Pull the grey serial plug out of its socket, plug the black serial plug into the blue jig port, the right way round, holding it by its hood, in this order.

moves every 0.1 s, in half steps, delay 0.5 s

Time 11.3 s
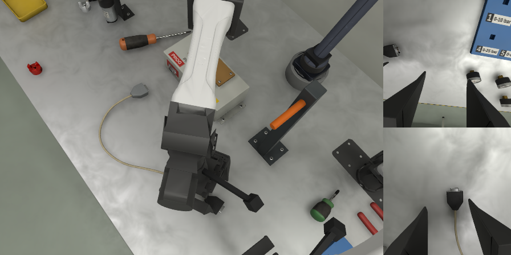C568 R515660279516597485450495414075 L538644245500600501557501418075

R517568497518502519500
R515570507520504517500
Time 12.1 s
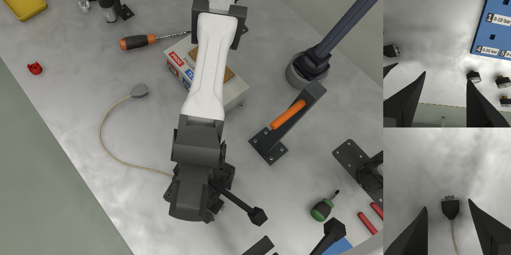C568 R517665275510599487447494415075 L538644245500600501557501418075

R501512504504500501460
R501504501500500500460
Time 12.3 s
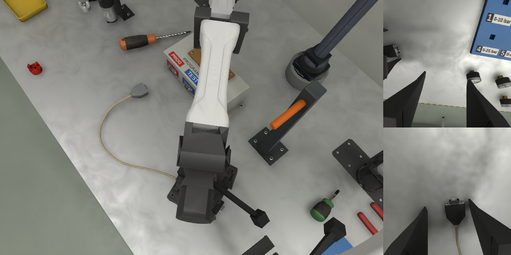C568 R518668277508599491447497416075 L538644245500600501557501418075

R501500501500500500460
R501500501500500500460
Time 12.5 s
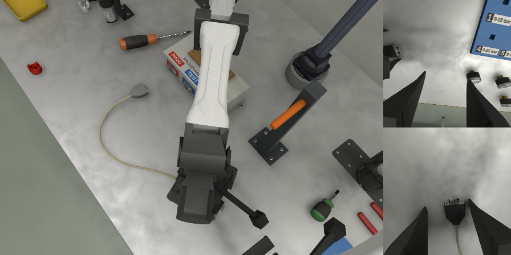C568 R517668277508599491446497416075 L538644245500600501557501418075

R501500501500500500465
hold
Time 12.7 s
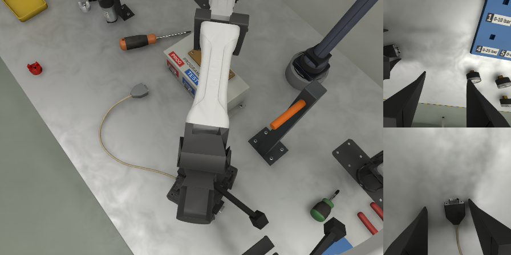C568 R517668277508599491445497416073 L538644245500600501557501418075

hold
hold
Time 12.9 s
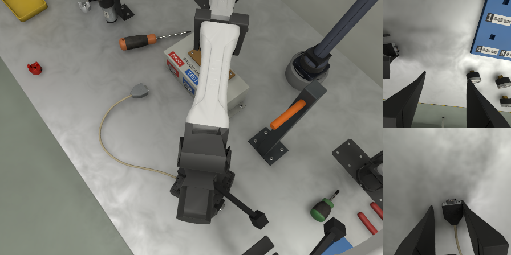C568 R517668277508599491445497416040 L538644245500600501557501418075

R499492507499498499500
R494480514497494497500
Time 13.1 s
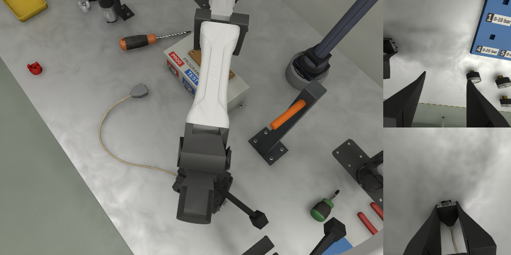C568 R517668277508599491445497416032 L538644245500600501557501418075

R484462527494486497500
R474444548494474494500
R458434572492458494500
R438430594489442494500
R425434618487424496500
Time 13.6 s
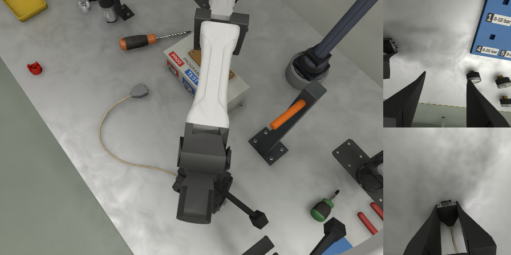C568 R517668277508599491445496416032 L538644245500600501557501418075

R421446639487410498500
R422464655489398500500
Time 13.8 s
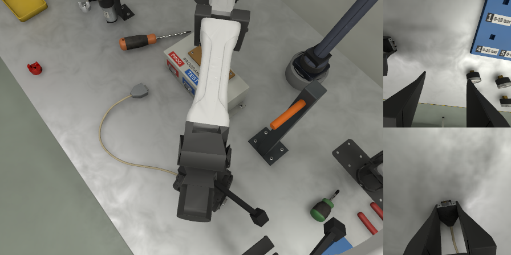C568 R517668279508599492447498415032 L538644245500600501557501418075

R424480662491390503500
R424488665491386503500
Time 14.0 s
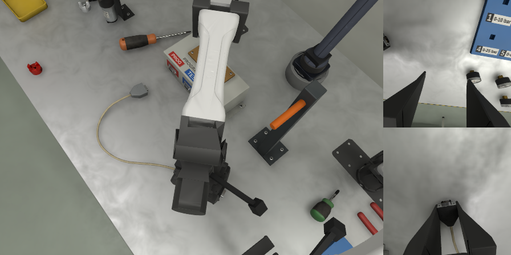C568 R515666284511599495452500412032 L538644245500600501557501418075

R421490662491384506500
R418492659490384507500
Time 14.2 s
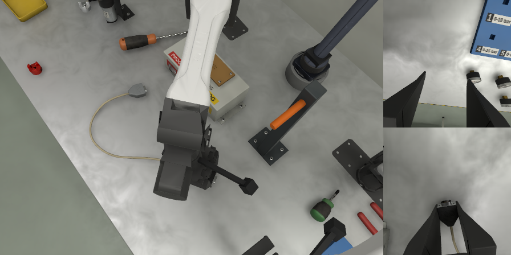C568 R508662294513599496466500406032 L538644245500600501557501418075

R421494653490388510500
R438492634490400510500
